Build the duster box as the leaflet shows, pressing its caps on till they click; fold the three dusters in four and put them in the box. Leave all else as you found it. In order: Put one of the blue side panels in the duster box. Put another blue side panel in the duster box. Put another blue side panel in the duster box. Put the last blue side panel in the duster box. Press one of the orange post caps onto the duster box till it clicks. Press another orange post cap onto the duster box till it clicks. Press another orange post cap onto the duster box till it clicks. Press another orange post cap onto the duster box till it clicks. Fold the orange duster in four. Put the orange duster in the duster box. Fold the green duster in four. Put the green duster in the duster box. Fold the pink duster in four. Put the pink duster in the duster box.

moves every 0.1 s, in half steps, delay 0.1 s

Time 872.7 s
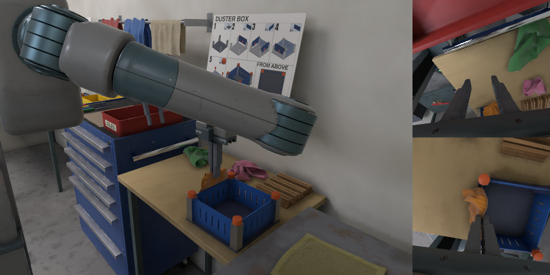C522 R509621461500600500570499429003e536550381 L448605548522591464586500551045e356515592

R527532469
R527534469
R527534469e495502467
R526534470e496500469
R526534470
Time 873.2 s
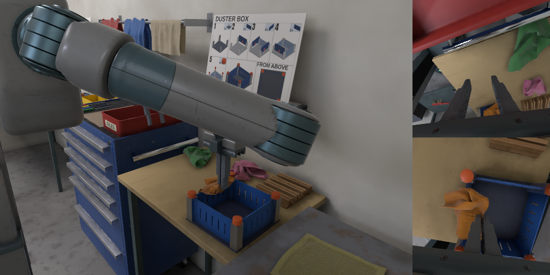C522 R515628455500600500570499429003e535551373 L448605548522591464586500551045e356515592

R525532473
R525528473
R524524474
R524524474
R522524473
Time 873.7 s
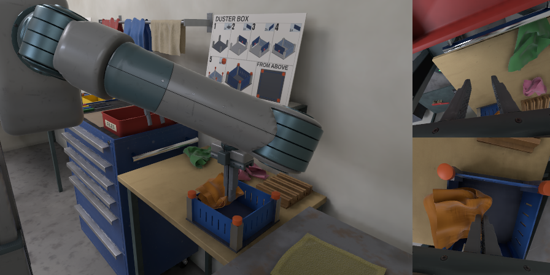C522 R520634450500600500570499429003e534552367 L448605548522591464586500550045e356515592

R522522473
R522522475
R520522476
R520522476
R519522478
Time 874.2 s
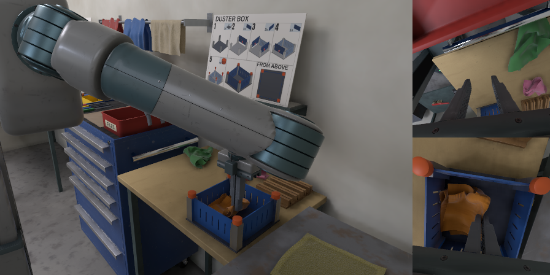C522 R525640445500600500570499429003e533552362 L448605548522591464586500550045e356515592

R519522478
R518520480
R516518481
R515516483
R511512485
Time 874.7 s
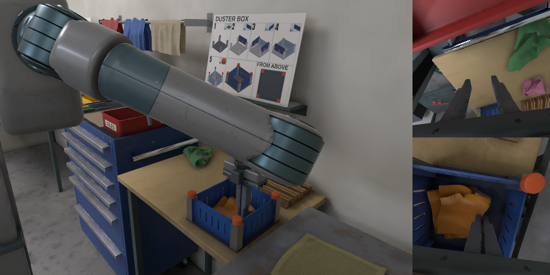C522 R529644441500600500570500429003e531553359 L449605548522591464586500551045e356515592

R506508491
R502504496
hold
hold
hold
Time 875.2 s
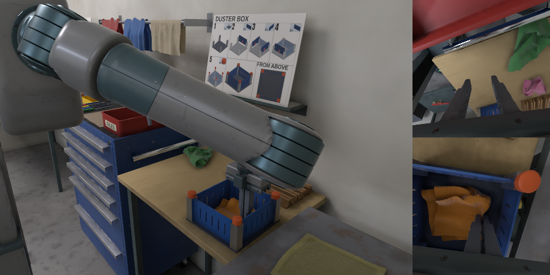C522 R531646439500600500570499429003e531553358 L449605548522591464586500551045e356515592

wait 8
R497498499500500500508
hold
hold
hold
R499498498500500500509
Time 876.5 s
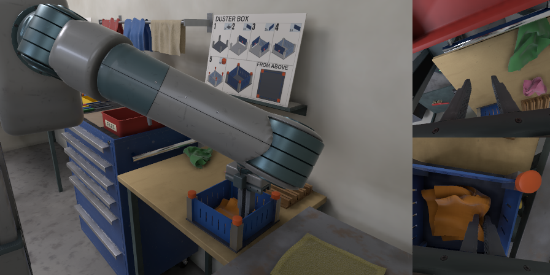C522 R531646439500600500570499429011e531553358 L449605548522591464586500550045e356515592

R499496498
hold
hold
R499498498500500500503
R499496498
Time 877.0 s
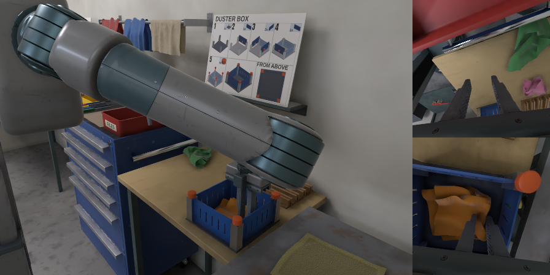C522 R531646439500600500570499429023e531553358 L449605548522591464586500550045e356515592

R501492497
R502488496
R504484495
R504478495
R501472494
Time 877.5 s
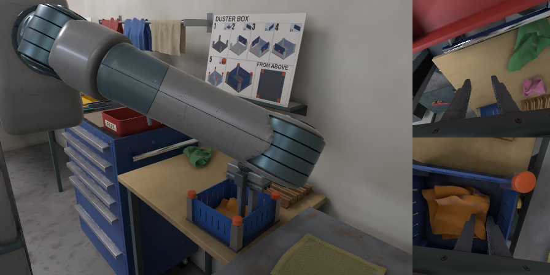C522 R531644439500600499570499429023e531553357 L449605548522591464586500551045e356515592

R501468497
R497462499
R493458505e509478503
R485454510
R480452516
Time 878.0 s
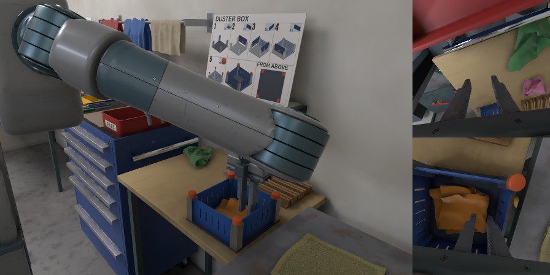C522 R531637439500600500570500429023e532549356 L449605548522591464586500551045e356515592

R478452520
R478454520
R480460516
R485470513
R488480508
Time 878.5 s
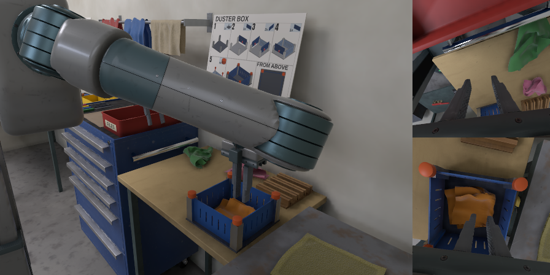C522 R527628443500600499570499429023e534546359 L448605548522591464586500550045e356515592

R493490505
hold
hold
hold
R497498499500496500500
R497500502500490500500
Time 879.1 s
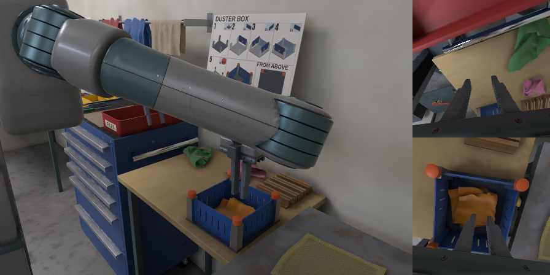C522 R526626444500600499570499429023e534546360 L449605548522591464586500550045e356515592

R496500505500480500500
R496502508500472500503
R496502508500464500500
R495504511500458500500
R493504512500454500500
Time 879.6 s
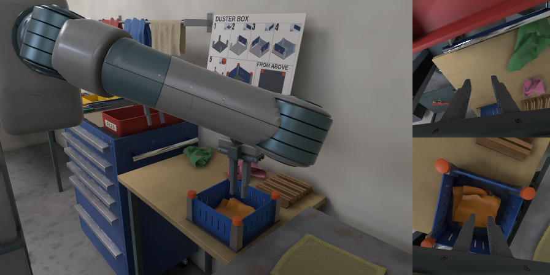C522 R526627445500600499582499442026e535546362 L449605548522591464586500551045e356515592

R492504513500454500500
R492504513501452502500
R493504515503452501503e505494518
R495502513502452499500
R493502512500454500500
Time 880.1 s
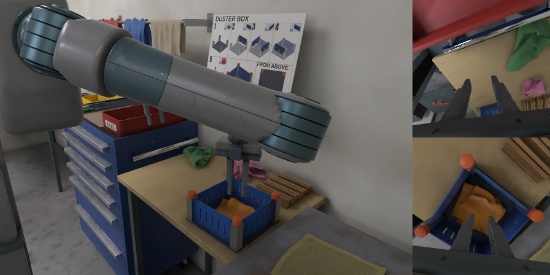C522 R524628448500600500596500474029e536546365 L449605548522591464586500551045e356515592

R493504512500454500500
R493504512500454500500
R495504513500452500500
R495504513500452500503
R495504513500452500500
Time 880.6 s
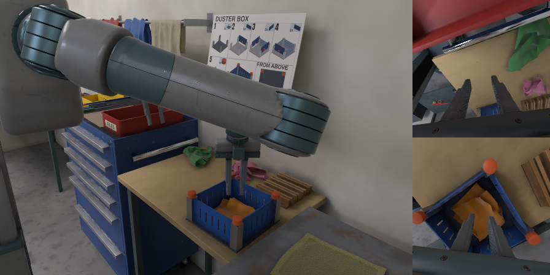C522 R523629451500600500600500508029e537545369 L448605548522591464586500551045e356515592

R493504512500452500500
R492504513500454500500
R492504513500454500500
R493502512500454500500e505494521
R493502512502452499500e505490521
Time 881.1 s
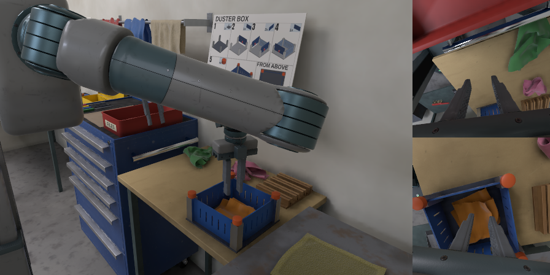C522 R522630454500600500591500541032e537545373 L448605548522591464586500550045e356515592

R493504512502454499503
R493508512500458500500
R496514508500466500500
R496520505500474500500
R497526502500484500500
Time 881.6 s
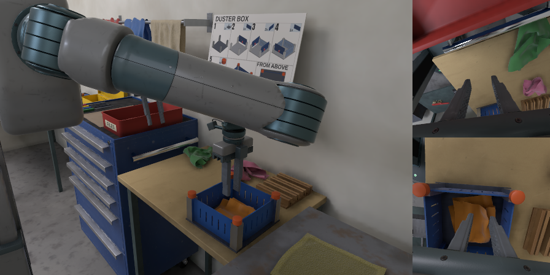C522 R521632457500600500575500566035e538543376 L448605548522591464586500551045e356514592

R498530501
R500532500
R499532498
R499530498
R498528497
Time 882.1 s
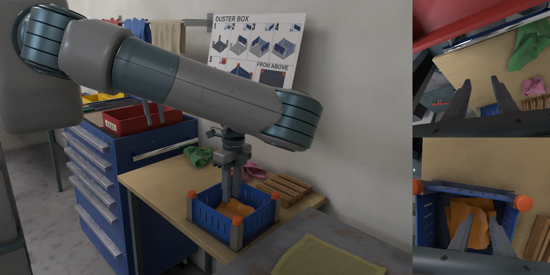C522 R521639458500600499571500570035e537547378 L448605548522591464586500550045e357514592

R499526498
R499524498
R499524498
R499524498
R499522498
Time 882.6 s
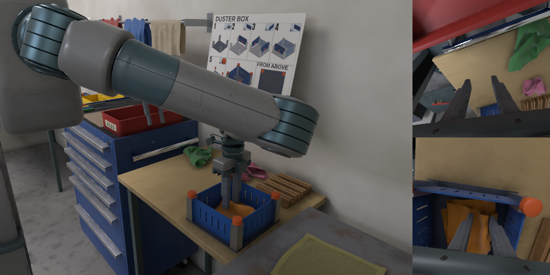C522 R521645458500600499571500570035e536550379 L448605548522591464586500550045e356514592

R499518498
R499512498
R499508498502498499497
hold
hold
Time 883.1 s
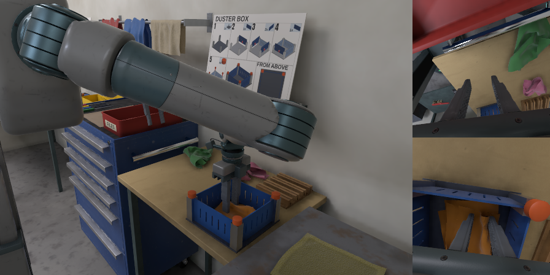C522 R521648458500600500571500570032e536552379 L448605548522591464586500551045e356514592

R501500497500500500500
hold
hold
R499500498500500500503
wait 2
R498500497500500500505
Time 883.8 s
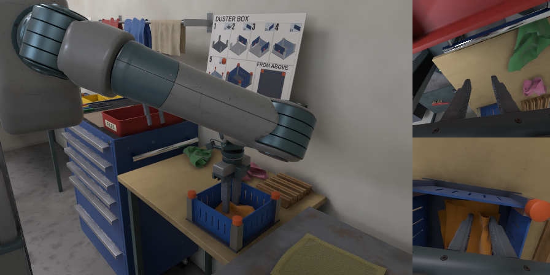C522 R521648458500600500571500571035e535552379 L448605548522591464586500551045e357514592

R497500495500500500511
R495500493
R493500493500500500506
R492500491
R492500491500500500507
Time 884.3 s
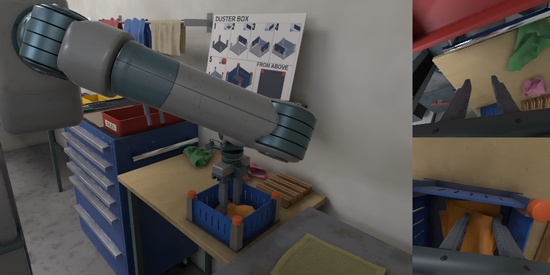C522 R520648457500600500571500571051e535552378 L448605548522591464586500550045e357515592

R492500491
R493500490500500500505
R493500490
R494500492
hold
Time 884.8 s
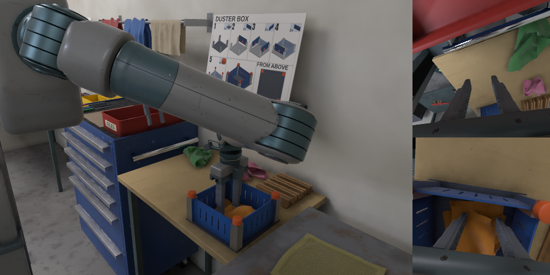C522 R519648456500600500571500571063e535552377 L448605548522591464586500550045e357514592

hold
hold
hold
R498496497
R498492497
R499484498
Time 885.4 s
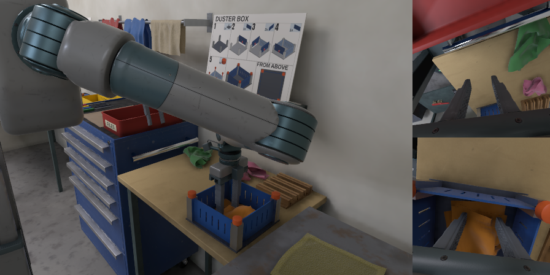C522 R519648455500600500571500571063e535552377 L448605548522591464586500550045e357514592

R500474500500500500497
R500464500
R497454499500500500493
R497444499500500500496e512468499
R497434499500500500496
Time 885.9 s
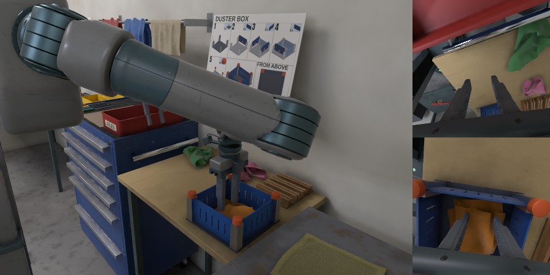C522 R519642455500600500571500571053e536550376 L448605548522591464586500550045e357514592

R496424501
R495418503500500500486
R493420507501502502500
R490424517502502503496
R486438536506502505500
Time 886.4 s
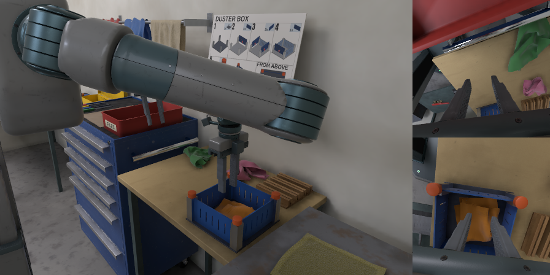C522 R518626456500600500571500570038e538542375 L448605548522591464586500550045e356515592

R478452556510504508500
R473468581513506513500
R467480597517508515496e500510560
R462486608519508516500e498516564
R463488613520508515500e496518566
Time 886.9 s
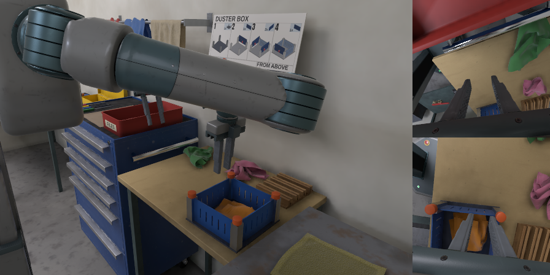C522 R513618471493599509574500567034e540540382 L448605548522591464586500551045e356515592

R461488614521508517500
R463490613521508517497
R462492611521508517500
R462496608521510517500
R462506604521510517500
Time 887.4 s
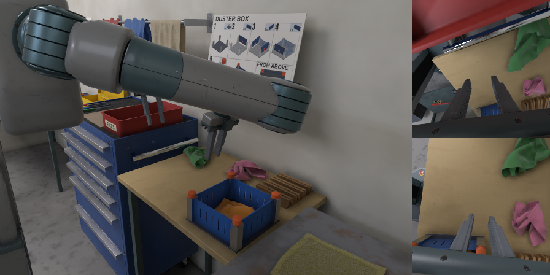C522 R505616495481596523578500563031e538544396 L448605548522591464586500550045e356515592

R465518597523510516500
R463532588526508516500
R466542581526510516500e472558526
R465548577526510516500
R467550576525510515500
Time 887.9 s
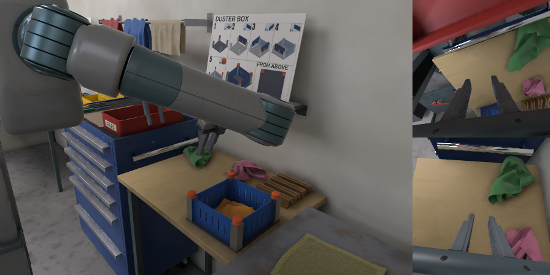C522 R498622515472588539582500558031e533555405 L448605548522591464586500551045e356515592

R466550571525508515500
R472550565523508513500
R477550552520506511500
R482548537513506508500
R487546521508504504500 L499498496
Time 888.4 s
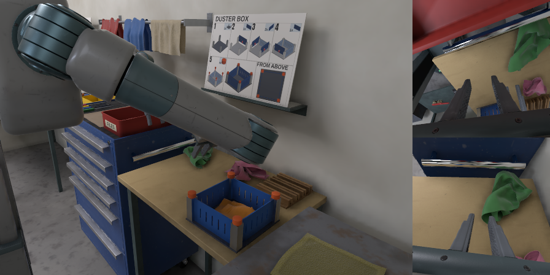C522 R492633529466578553585500553031e526568409 L448605548522591464586500551045e356515592

R494544509
R498544504
R497542499
R497540499
R499536498
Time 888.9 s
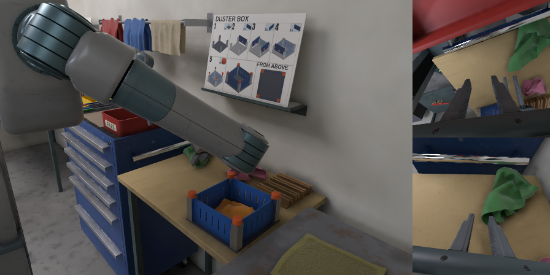C522 R491642532466576556585500552031e521574411 L448605548522591464586500550045e357515592

R499526498
R499516498
R499508498
hold
hold
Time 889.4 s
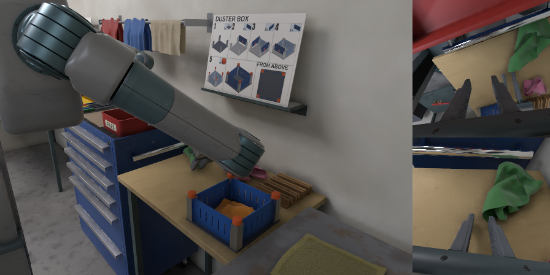C522 R490647532466576556585500552031e519577412 L448605548522591464586500550045e357515592

hold
R497498499
R495498503
R491498508
R490498514
R488498518
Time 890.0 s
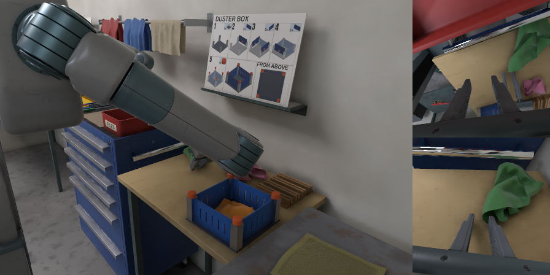C522 R490648533466576556585500552031e519577412 L448605548522591464586500550045e357515592

R487498521
R487498521
R486496519500500500497
R488496518500500500497
R490498514e495496521
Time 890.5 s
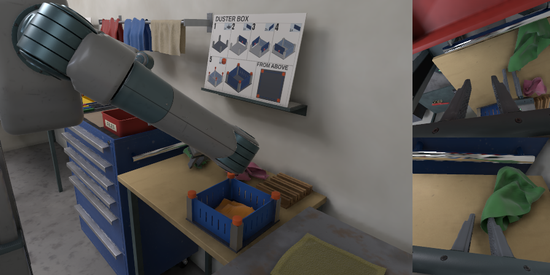C522 R487648538466576556585500552028e517578417 L448605548522591464586500551045e357515592

R493498507e499496516
hold
hold
R499496498502500499497
hold
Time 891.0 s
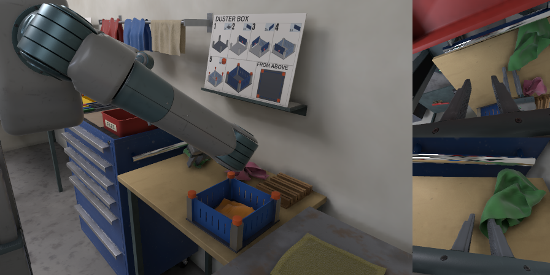C522 R486648540466576555585500552025e517577419 L448605548522591464586500550045e357515592

hold
R499498498
R499498498500500500493
hold
R498498497500500500493
